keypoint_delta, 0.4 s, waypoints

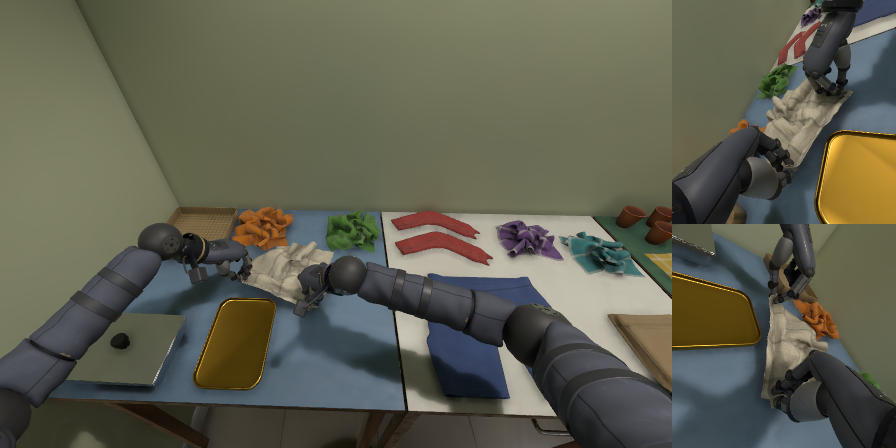R -57 618 377, 1 100 0, -67 0 74, 0, tips 15 39 125, 25 50 126, 5 50 126, -10 42 56, -22 42 51. L -247 577 419, 0 100 0, -72 0 -70, 0, tips 16 -44 122, 23 -57 125, 5 -54 124, -10 -43 55, -22 -42 51. Base. Head 0 43. Camera 634, 0 68 73, 100 0 0

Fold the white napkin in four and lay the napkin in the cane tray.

R508465500496499504495499503t503524490i495487494m500489494r500501499l500500500 L500469494503501504503500504t501486494i498509497m500507497r500500500l500500500 B500500500
